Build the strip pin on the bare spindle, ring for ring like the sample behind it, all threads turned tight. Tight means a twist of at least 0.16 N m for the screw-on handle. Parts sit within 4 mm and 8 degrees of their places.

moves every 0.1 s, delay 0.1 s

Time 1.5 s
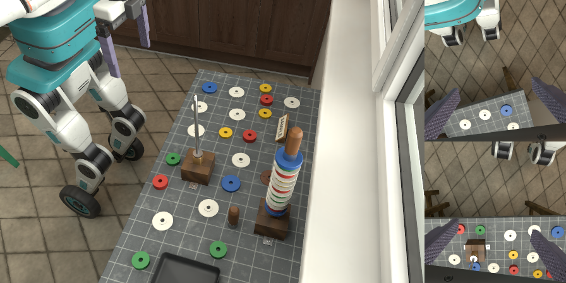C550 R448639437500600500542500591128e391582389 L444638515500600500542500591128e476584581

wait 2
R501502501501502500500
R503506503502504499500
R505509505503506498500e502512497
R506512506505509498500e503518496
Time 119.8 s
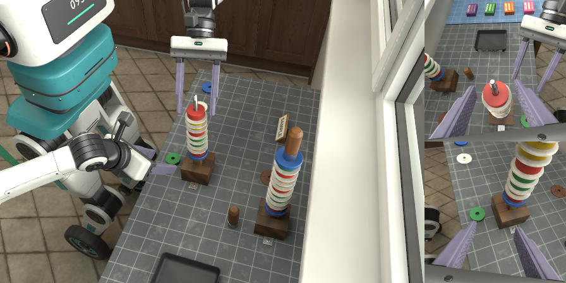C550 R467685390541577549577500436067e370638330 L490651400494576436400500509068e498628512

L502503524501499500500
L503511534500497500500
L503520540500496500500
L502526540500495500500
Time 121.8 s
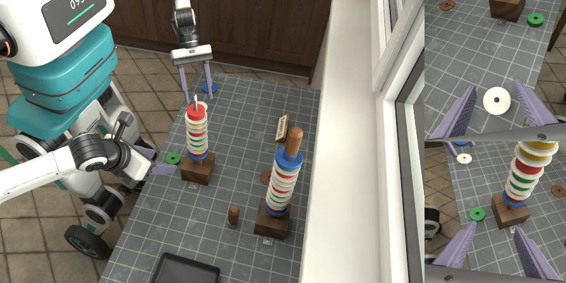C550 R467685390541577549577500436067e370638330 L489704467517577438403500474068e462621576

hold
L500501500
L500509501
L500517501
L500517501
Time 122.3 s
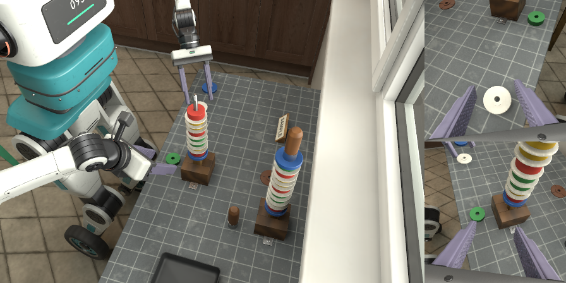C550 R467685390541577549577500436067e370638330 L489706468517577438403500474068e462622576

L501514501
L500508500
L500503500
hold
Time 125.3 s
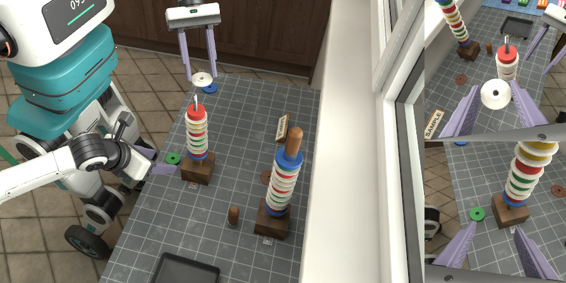C550 R467685390541577549576500436067e370639330 L493643423515577438403500477053e496625531

L496477461
L494486461
L495495469
L496501480
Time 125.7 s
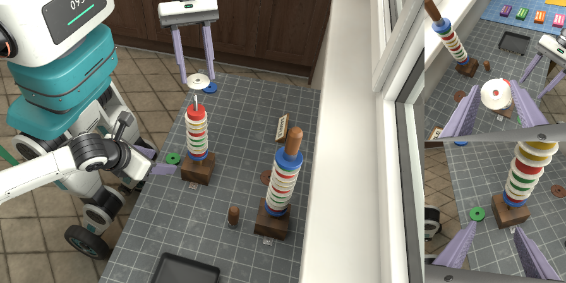C550 R467685390541577549576500436067e370639330 L491632406515577438403500477053e500618511

L498502490
hold
hold
hold
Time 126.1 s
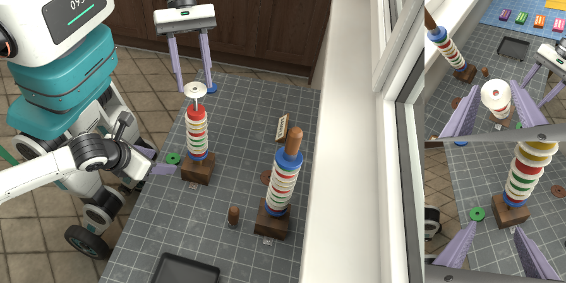C550 R467685390541577549577500436067e370639330 L490632401515576437403500477053e500618505

L500502499
L500504499
L500506499
L500508500500501500500
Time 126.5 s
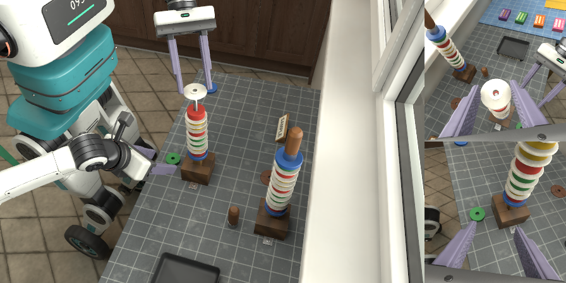C550 R467685390541577549577500436067e370639330 L490633401515576437403500477053e500618505

L500511500500504500500
L500513500500508500500
L500518500500512500500
L499522500500515500500
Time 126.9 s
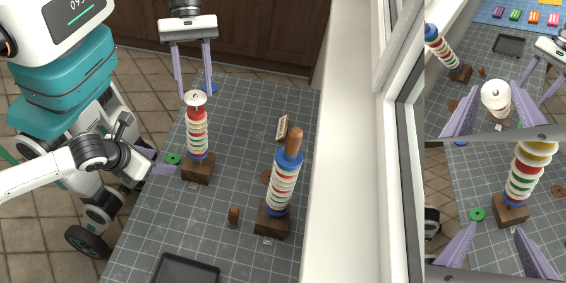C550 R467685390541577549577500436067e370639330 L490639400509577436401500486053e500622507

L499519500500513500500
L500513500500509500500
L500507500
L500502500500501500500
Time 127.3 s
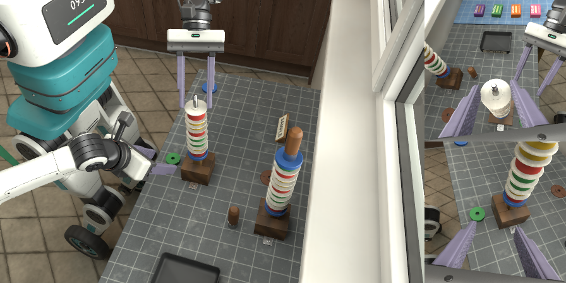C550 R467685390541577549577500436067e370639330 L490646400498577436400500503053e498627511

hold
hold
L500500500500500500515
hold
hold
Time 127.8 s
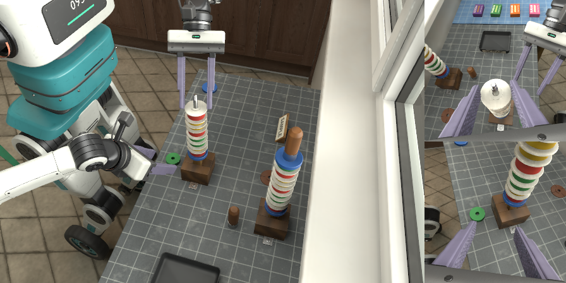C550 R467685390541577549577500436067e370639330 L490647400498577436400500503055e498627511

hold
R501503504500501500500 L500501507
R502510512500503500500 L500503520500501500500
R503517521500506500500 L501509534500503500500
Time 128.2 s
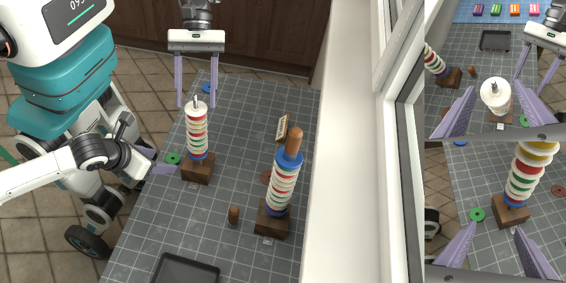C550 R468686391542577549576500435067e370639330 L490647403498577436400500503068e498627512

R504521526500511500500 L502517543500505500500
R504522528500514500500 L503524546500506500500
R503521528500515500500 L503528546500507500500
R504520526500516500500 L502530545500508501500
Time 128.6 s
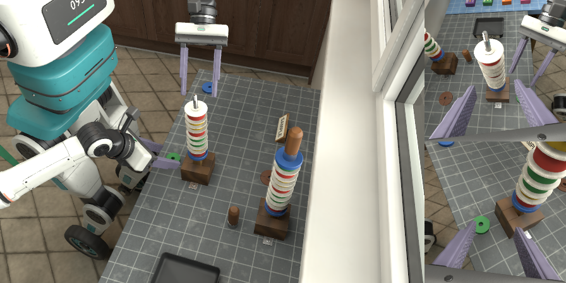C550 R469696403549577541563501423067e372647334 L491655422493576436401500511068e494631532

R505519523500515500500 L502532544501508501500
R506515518500513499500 L503532543501508500500
R505512513499510499500 L503532543500508500500
R503507507499506500500 L503531544500507500500
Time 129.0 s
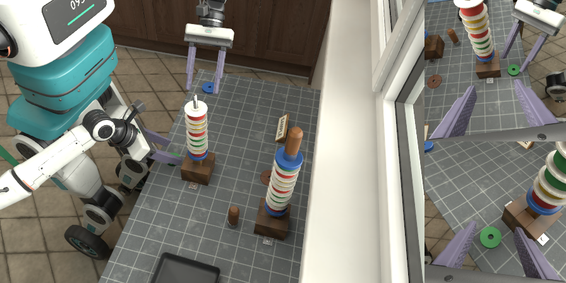C550 R472703413557576530546500411067e375661345 L492669441485576437403500523068e483633552

R501503502 L503531545501507500500
R500501500 L503530544501507500500
L503530544500508500500
L503530545500508499500
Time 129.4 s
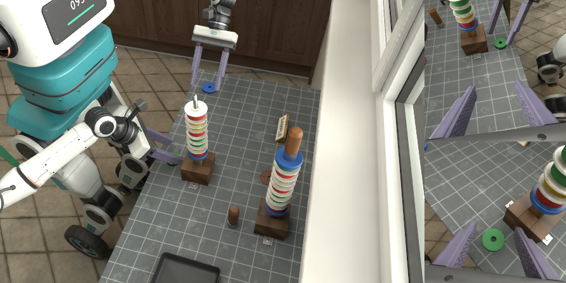C550 R472704414558577527543500410067e376664348 L494683461478576439406500533068e473628567

L503531545501508499500
L502531544501508500500
L502530543500507500500
L502526538500506500500
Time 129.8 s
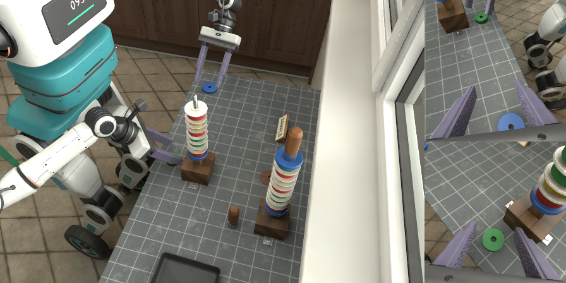C550 R472704414558577527543500410067e376664348 L495697481471576442410500544068e466624573

L502520529501505500500
L501512518501503500500
L500505507
hold
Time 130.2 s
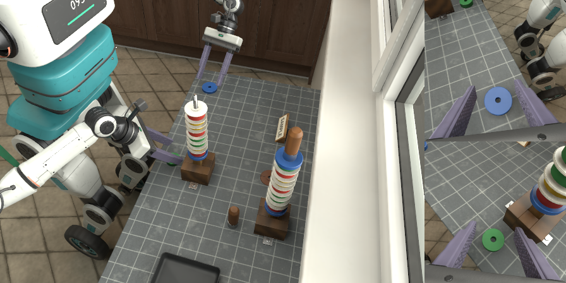C550 R472704414558577527543500410067e376664348 L496704492468576444413500549068e464623574

hold
hold
hold
L500500499
hold
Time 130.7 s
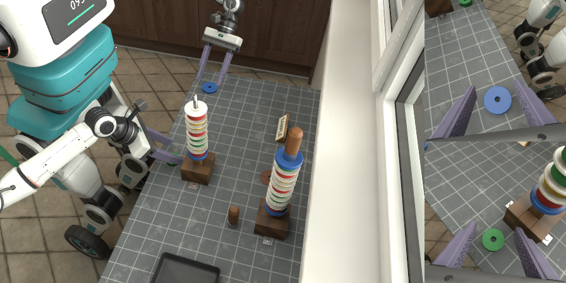C550 R472704414558577527543500410067e376664348 L496704492468576444413500549068e464623574

hold
hold
R500509500
R500517500
R500518500
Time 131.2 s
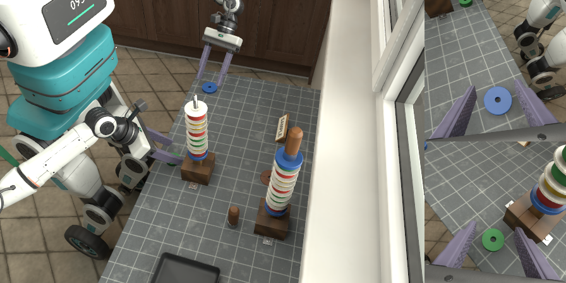C550 R472706414558577527543500410067e375665348 L496704492468576444413500549068e465623574

R500514500
R500508500
hold
hold
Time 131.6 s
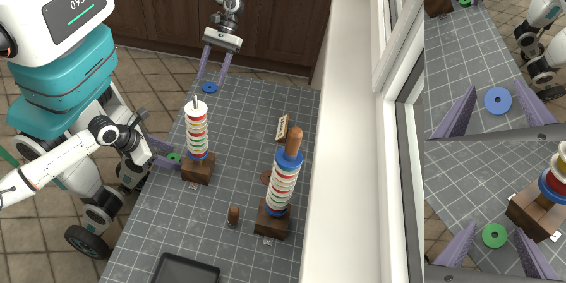C550 R472712414558577527543500410067e374666350 L496704492468576444413500549068e465623574

hold
R500500500500500500460
R500500500500500500460
R500500500500500500460
hold
R500500500500500500460
R500500500500500500460
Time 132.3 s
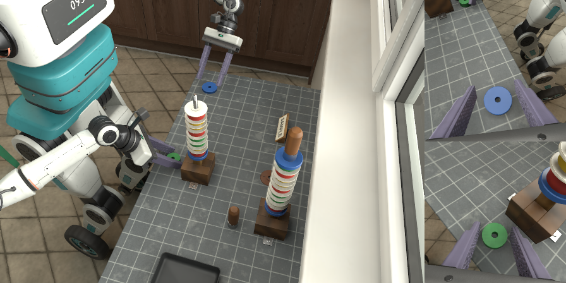C550 R472712414558577527543500410043e374666350 L496704492468576444413500549068e465623574

R500500500500500500490
R500500500500500500490
R499493500500500500490
R497480500
R494467497500499500500e505487488
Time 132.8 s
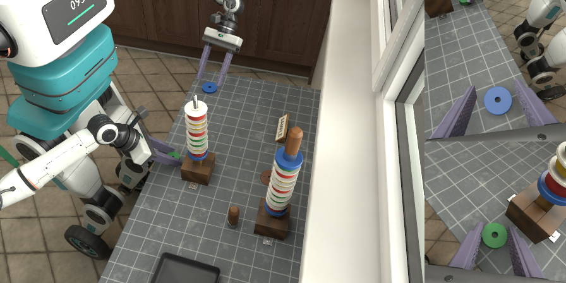C550 R472710414558577528543500410043e374666349 L496704492468576444413500549068e465623574

R492457492500497500500
R494452488500495500500
R499450485500495501500
R505449484500496501500
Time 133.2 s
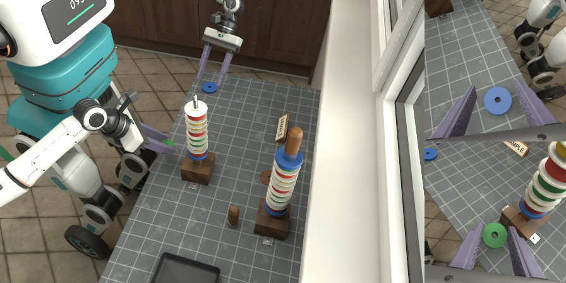C550 R469690410557576530547500412043e376658342 L496704492468576444413500549068e465623574

R507449485500497500500
R507449488
R507449489500499500500
R507449491
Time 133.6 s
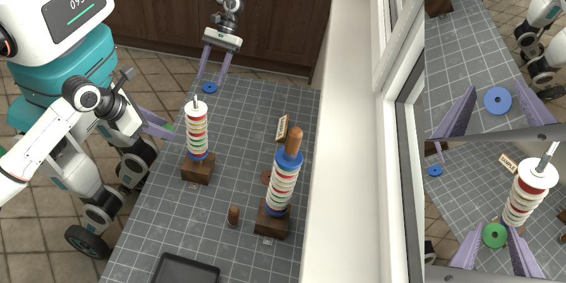C550 R472667403556577532550500414043e383648335 L496704492468576444413500549068e465623574

R507448494
R509448498500502500500
R513449500500503500500
R521458502500503500500 L501500500
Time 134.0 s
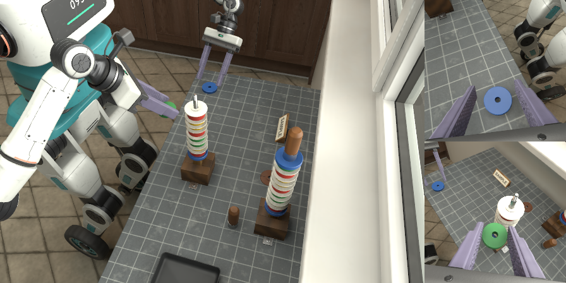C550 R475644401556577531549500413043e397638333 L496704492468576444413500549068e465623574

R530471504500503499500
R532484505500502499500
R527494503
R517500501501501499500
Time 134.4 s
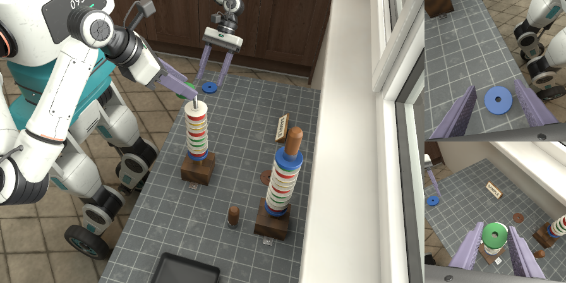C550 R488632403556577530546500411043e413629337 L496704492468576444413500549068e465623574

R507501500
hold
hold
R502502501 L500508502500501500500
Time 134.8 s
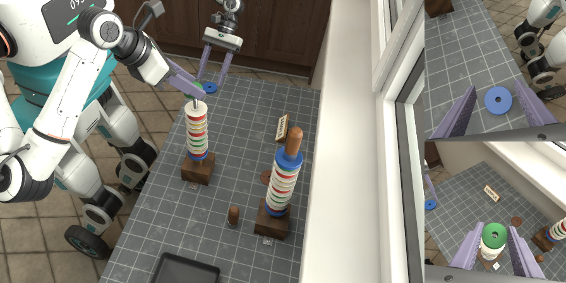C550 R491633403557576530546500411043e415629339 L496704492468576444413500549068e465623574

R503503501 L499516503
R502505501 L499518502
R500508501500499500500 L500515501
R500514501500495500500 L500508500
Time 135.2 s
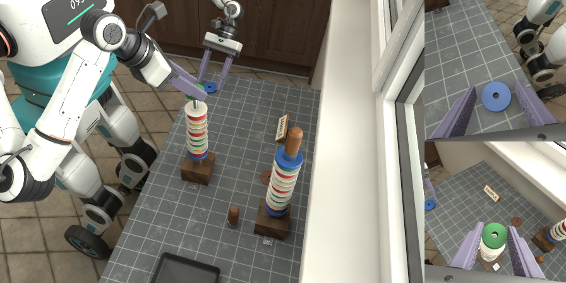C550 R492634403557576530546500411043e415630339 L496710493467576444413500550068e465626573

R500520500500490500500
R499521500500488500500 L500500500
R499518500500489500500
R500511501500494500500
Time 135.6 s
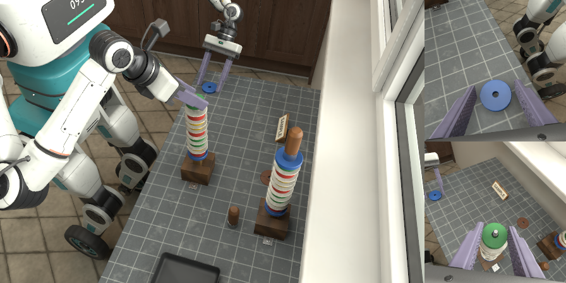C550 R491643403552576538558500419043e411635338 L496712493468576444413500550068e465627573

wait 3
R500500500500500500525 L500500500500500500460
L500500500500500500460
L500500500500500500460
hold
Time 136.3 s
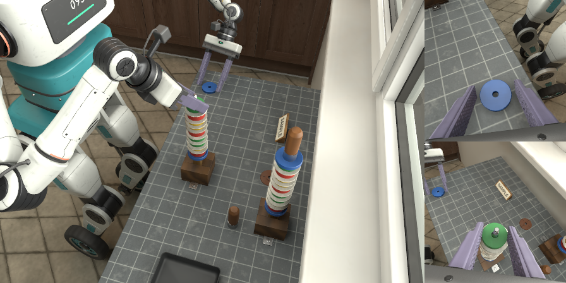C550 R492645404551576540561500421043e409636338 L496712493468576444413500550068e465627573

hold
L500500500500500500490
R495500495 L500493497500499500490
R486500488 L500482493500498499490
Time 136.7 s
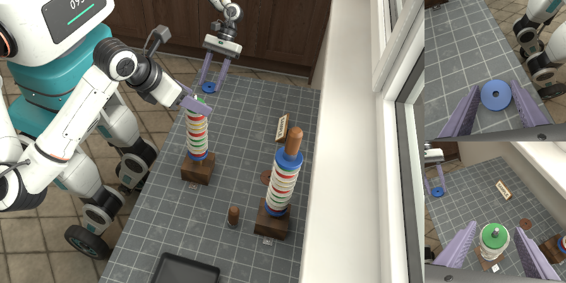C550 R492645404551576540561500421068e409636338 L496712493468577444413500550055e465627573

R480505480 L500471485500497499500
R479515473500501500500 L499463476500494500500
R486524469500503500500 L499461468499492501500
R498531468500505500500 L499462464499492501500
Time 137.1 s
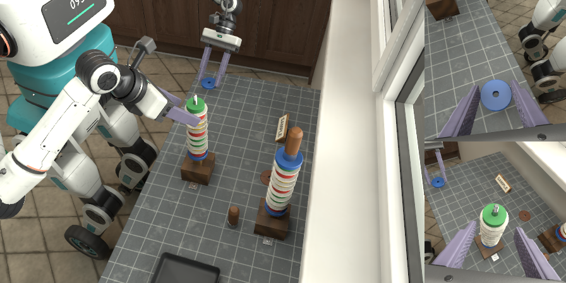C550 R484648395551576539560500420068e397637333 L496700486472577443410500545055e465622574

R511535468500506500500 L500463462499492500500
R520535469500507501500 L500464462500491500500
R525533471499507501500 L499465461500490500500
R528532472499507500500 L499465461499490500500e515506487
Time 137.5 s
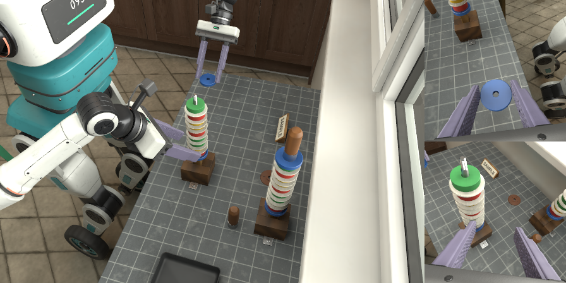C550 R487662381554576535553501415068e387641332 L495683470479577440405500533055e467622572

R529532473500507499500 L499465461499490501500e519507483
R530532474500508499500 L499465461499490501500
R530531475499508500500 L499465461499491500500
R529531477499507500500 L499465462500491500500
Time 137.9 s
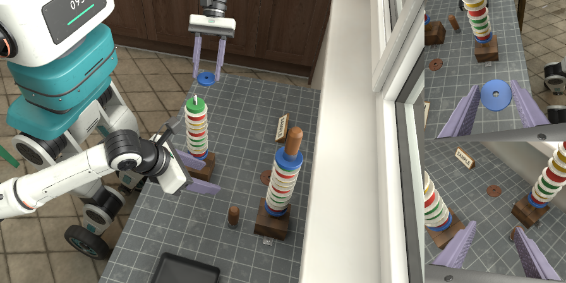C550 R500677369558576529544501410068e390646335 L495667452489577437402500518055e476626565

R525527480500506499500 L499464463500491501500
R518520485500505499500 L500462464499491500500
R511511491500504500500 L500462464499490500500
R505503497 L499464464500490500500
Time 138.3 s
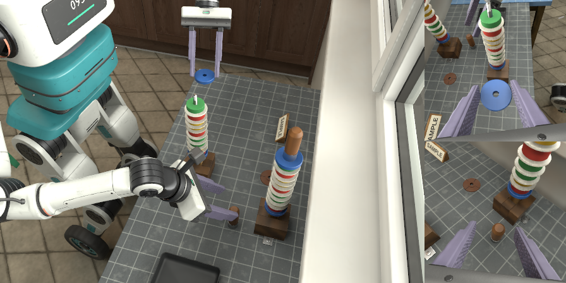C550 R510689360560576524536501407068e396649339 L494651436497577436400500504055e488628548

R501500499 L498466462500491500500
L497469459499491500500
L495476457499490500500
L493484456500490500500
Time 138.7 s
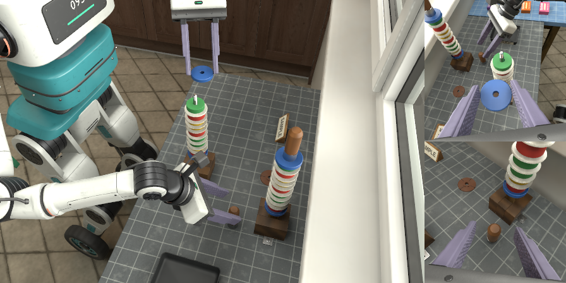C550 R511690359560577522534501406068e397650340 L493636418507577436401500490055e498621526

L492492462500492500500
L493499473499495500500
L496502486
L498501495
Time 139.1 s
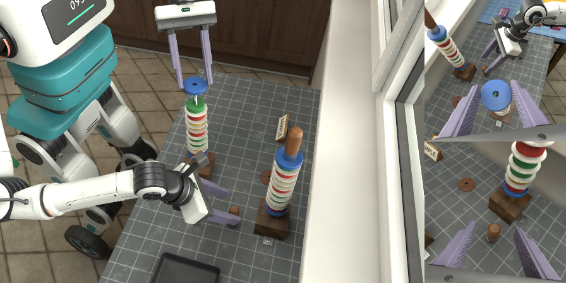C550 R511690359560577522534501406068e397650340 L490632402514577438403500478055e500616507

hold
L500500500500500500500
hold
R503506501 L501501500
R507517503 L502503498
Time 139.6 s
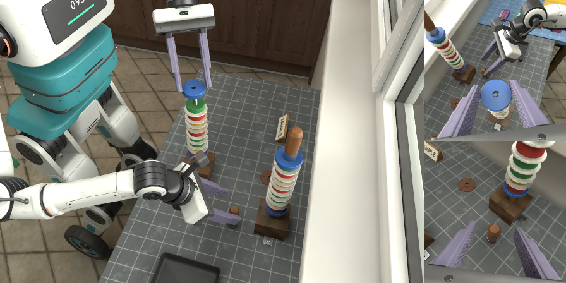C550 R511690359560577522534501406068e396650340 L490632401515576437403500477055e500616506

R511527505 L503506498
R513535505499500500500 L502507499
R513534505 L500509500500502500500
R510525504 L499513500500506500500
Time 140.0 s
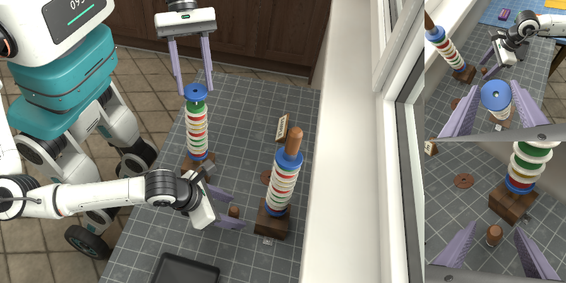C550 R516701360560577522534500406068e400653344 L491634400515576437403500478055e500618506

R506515502 L499514500500509500500
L500513500500509500500
L500510500500506500500
hold
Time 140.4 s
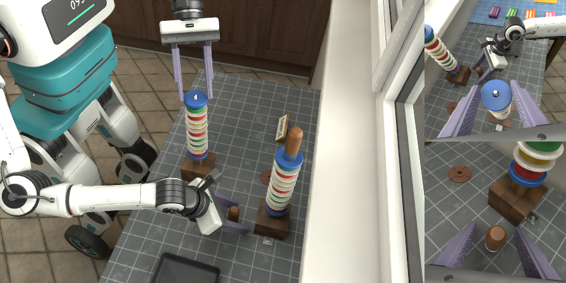C550 R519708362560577522534500406068e403655347 L490640400507576436401500489055e500622509

R500500500
hold
hold
R500500500500499500460 L500500500500501500513
R500500500500499500460
